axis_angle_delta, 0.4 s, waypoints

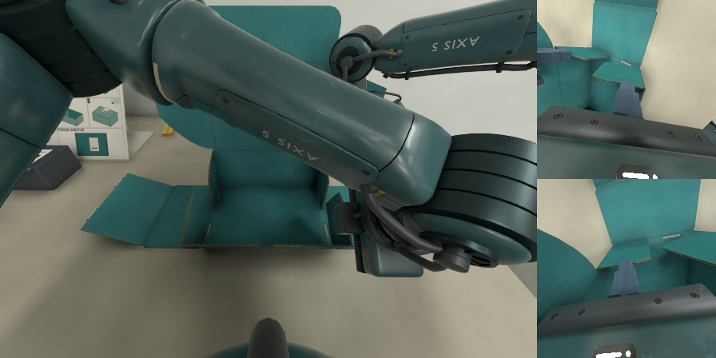R 500 -125 120, 15 0 -99, -99 1 -15, 0. L 327 -123 120, 57 -1 -82, -82 1 -57, 0. Base. Head 0 39. Camera 114 0 383, 78 0 -63, 0 -100 0

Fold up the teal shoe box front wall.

right position: 0.0 0.0 -0.5; rotation: -0.07 0.98 0.20 0.5
left position: 5.6 0.0 0.3; rotation: 0.00 -1.00 0.01 18.4
base: 0.0 0.0 0.0
